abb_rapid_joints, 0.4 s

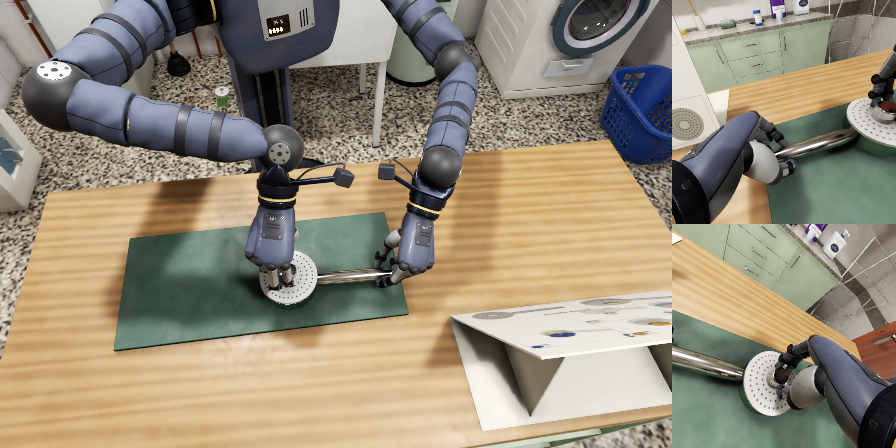R joints 102 44 -109 104 59 -83 102, 585 -247 70, 0 0 -100, 79 -61 0, 17, tips 9 31 123, 25 64 125, 6 63 124, -10 43 56, -22 42 51. L joints 68 11 -69 65 69 -49 35, 653 -90 28, -18 -46 -87, -93 36 0, 11, tips 15 -30 124, 15 -66 126, 6 -45 63, -10 -43 56, -22 -41 51. Torso joints 668. Camera 921 -352 747, -47 29 -84, 50 87 2
T_ROB_R: MoveAbsJ [101.8,44.1,-109.5,104.2,58.7,-83.1,102.3], vmax, fine, tool0;
T_ROB_R: g_MoveTo 17.2;
T_ROB_R: Set_thumb [9.2,31.3,123.3];
T_ROB_R: Set_index [25.3,64.1,125.5];
T_ROB_R: Set_middle [6.3,62.9,124.2];
T_ROB_R: Set_ring [-10.5,43.3,55.7];
T_ROB_R: Set_little [-21.9,41.5,51.1];
T_ROB_L: MoveAbsJ [68.0,11.0,-68.8,64.6,69.4,-49.1,35.0], vmax, fine, tool0;
T_ROB_L: g_MoveTo 11.1;
T_ROB_L: Set_thumb [14.7,-29.7,124.3];
T_ROB_L: Set_index [14.9,-66.2,125.5];
T_ROB_L: Set_middle [6.5,-45.4,62.7];
T_ROB_L: Set_ring [-10.4,-43.2,55.7];
T_ROB_L: Set_little [-21.8,-41.4,51.3];
Set_torso [668.1];

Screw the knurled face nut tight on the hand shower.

T_ROB_R: MoveAbsJ [101.7,43.8,-109.4,103.9,58.7,-83.2,102.6], vmax, fine, tool0;
T_ROB_R: g_MoveTo 11.4;
T_ROB_R: Set_thumb [9.5,30.3,123.4];
T_ROB_R: Set_index [25.5,65.2,125.5];
T_ROB_R: Set_middle [6.1,63.7,124.1];
T_ROB_R: Set_ring [-10.3,43.0,55.7];
T_ROB_R: Set_little [-21.2,40.8,51.5];
T_ROB_L: MoveAbsJ [68.0,11.1,-68.8,64.6,69.4,-49.1,35.1], vmax, fine, tool0;
T_ROB_L: g_MoveTo 8.4;
T_ROB_L: Set_thumb [14.6,-28.8,124.2];
T_ROB_L: Set_index [14.8,-67.3,125.5];
T_ROB_L: Set_middle [6.5,-44.7,63.5];
T_ROB_L: Set_ring [-10.2,-42.7,55.6];
T_ROB_L: Set_little [-21.1,-40.5,52.0];
